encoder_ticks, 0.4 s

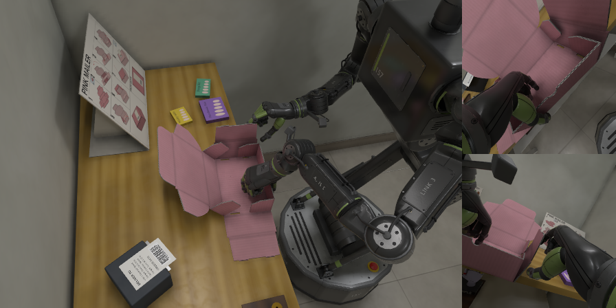R joints -20 22 -30 126 -59 -36 77, 401 -118 848, 71 17 -68, 70 -11 70, 42, tips 15 8 125, 15 85 125, 6 44 74, -10 40 66, -22 39 60. L joints 53 32 -81 108 30 -72 60, 434 53 781, -10 4 -99, -94 31 11, 40, tips 15 -10 125, 14 -86 125, 6 -44 72, -10 -40 64, -21 -39 58. Torso joints 413. Base. Camera 688 620 1680, -17 -62 -77, -97 23 4
1822,2297,1704,3483,1377,1636,2929,42,15,8,125,15,85,125,6,44,74,-10,40,66,-22,39,60,2649,2409,1122,3279,2388,1224,2736,40,15,-10,125,14,-86,125,6,-44,72,-10,-40,64,-21,-39,58,413,0,0,2048

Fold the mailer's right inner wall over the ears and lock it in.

1912,2193,1617,3431,1399,1472,2762,42,15,8,125,15,85,125,6,44,75,-10,40,67,-21,39,60,2647,2407,1118,3269,2400,1224,2729,37,15,-10,125,15,-83,125,6,-44,72,-10,-40,64,-21,-39,59,413,0,0,2048
